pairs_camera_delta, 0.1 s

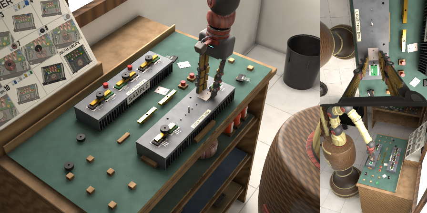R 144 -56 1258, -8 80 59, -79 -41 45, 31. Base. Camera 890, -2 -74 -67

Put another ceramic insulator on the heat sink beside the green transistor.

position x=+0 y=+2 z=+2 rotation rx=+0.5 ry=+0.5 rz=-0.6 grip=-3
